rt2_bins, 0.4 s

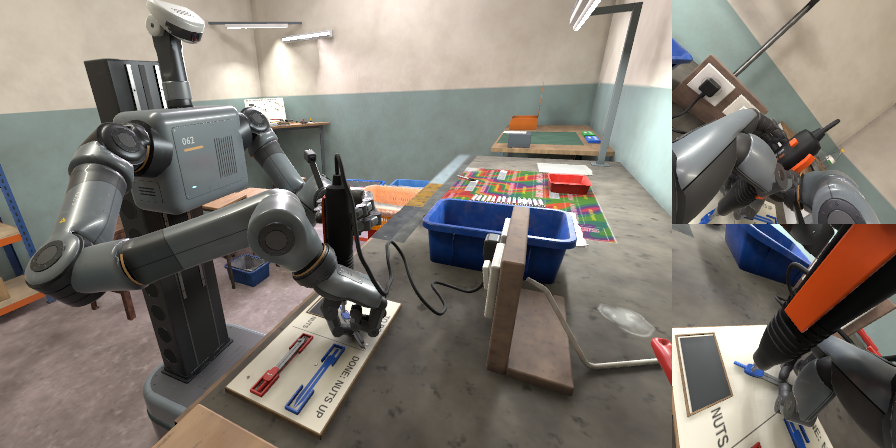R 644 -266 12, -1 -1 -100, 84 54 -2, 0, tips 17 34 108, 24 53 109, 6 45 63, -13 39 58. L 600 -225 186, 14 -99 1, -99 -14 -5, 37, tips 18 -20 124, 26 -74 125, 6 -74 124, -13 -37 60. Base. Camera 816 -664 370, -42 83 -37, 90 43 -5

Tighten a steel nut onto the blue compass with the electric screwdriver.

0 128 128 128 128 128 128 255 128 128 128 128 128 128 128 128 128 128 128 128 128 128 128 128 128 128 195 128 128 128 128 128 128 128 128 128 128 128 128 128 128 128
